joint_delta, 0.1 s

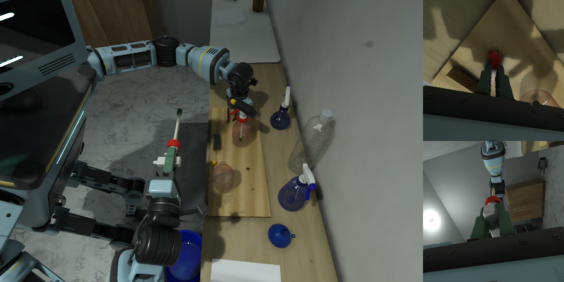R joints 64 29 -22 121 -72 58 52, 442 -41 257, 0 100 1, -1 1 -100, 16. L joints 110 38 -81 71 -100 88 63, 629 300 24, 0 0 -100, 52 -85 0, 9. Torso joints 322. Base. Camera 572 -330 720, -6 58 -81, 100 3 -5

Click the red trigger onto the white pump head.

R500500500500500500500484 L500500500500500500500491 B500500500
